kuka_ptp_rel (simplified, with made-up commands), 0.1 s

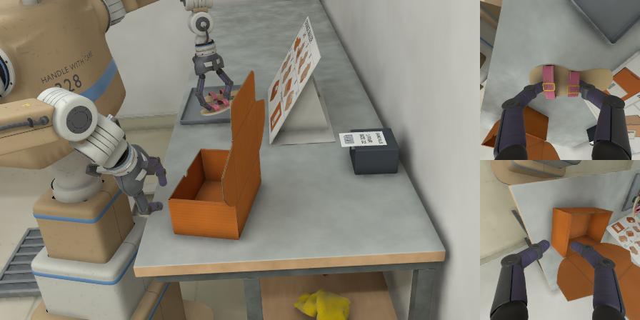R joints 99 63 -102 125 -50 11 63, 341 -198 174, 9 57 -82, -6 82 57, 34, tips 0 -25 146, 0 25 146. L joints 104 75 -108 136 -75 -5 20, 283 363 119, 13 -11 -99, 64 77 0, 44, tips 0 32 145, 0 -29 146. Torso joints 517. Base. Camera 761 -977 726, -26 83 -49, 96 25 -8

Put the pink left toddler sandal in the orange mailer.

R: PTP_REL {A1 -0.02, A2 0.02, A3 -0.01, A4 0.05, A5 0.02, A6 -0.05, A7 0.00}
R: GRIP(34.3)
L: PTP_REL {A1 -0.73, A2 -5.65, A3 0.94, A4 -0.18, A5 0.12, A6 -0.41, A7 7.80}
L: GRIP(30.0)
